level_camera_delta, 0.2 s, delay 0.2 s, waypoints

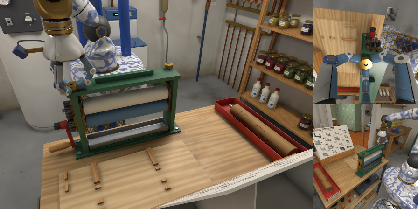R -222 276 495, -1 100 1, 4 -1 100, 26, tips 0 -21 133, 19 10 133, -18 11 134. Base. Camera 519, 1 54 84, 100 -2 0

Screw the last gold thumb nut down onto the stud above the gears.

R500501500499584501482t500510492i482491487m516490487
